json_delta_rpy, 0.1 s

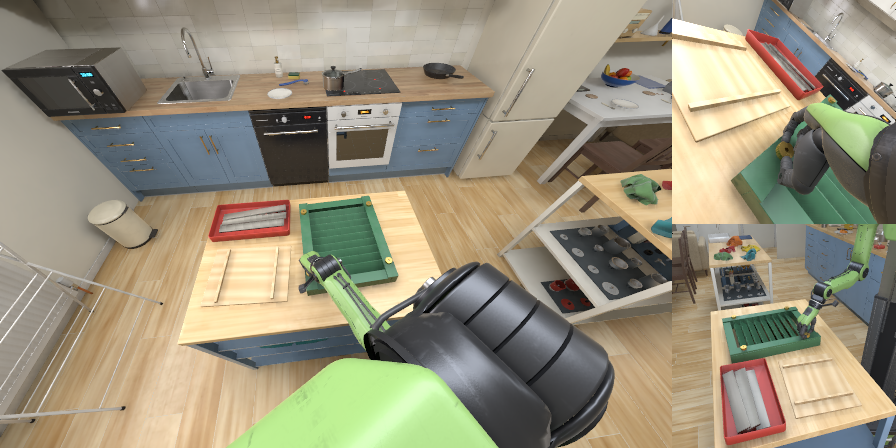R 464 -177 53, 0 0 -100, 100 -6 0, 7, tips 12 32 107, 23 65 109, 7 44 71, -10 41 64. Base. Head -35 52. Camera 110 -44 818, 51 -35 -79, -57 -82 0

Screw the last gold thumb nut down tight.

{"arm": {"grip": 0.00, "thumb": {"thumb_x": 1.2, "thumb_y": 0.2, "thumb_z": 0.4}, "index": {"index_x": -1.3, "index_y": 0.0, "index_z": 0.0}}}
